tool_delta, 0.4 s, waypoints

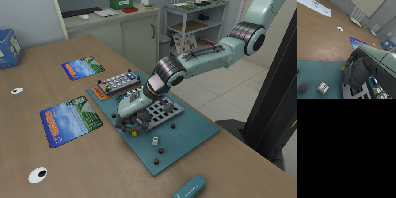R -66 496 444, 0 100 0, -100 0 0, 0, tips 22 41 128, 25 68 131, 8 52 86, -13 48 77. Base. Camera 522, -2 62 78, 100 2 0

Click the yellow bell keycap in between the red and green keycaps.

R471493470500500493499t501505498i501497499m500500494r500500495 B500500500
